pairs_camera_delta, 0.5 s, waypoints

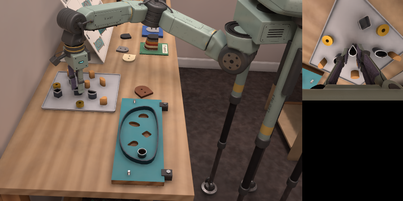R -258 -51 1118, -5 80 60, -57 -52 64, 22. Base. Camera 687, 6 -79 -60

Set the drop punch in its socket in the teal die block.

position x=+0 y=-6 z=-4 grip=-8 | base forward=+0 left=+0 turn_left=+0.0
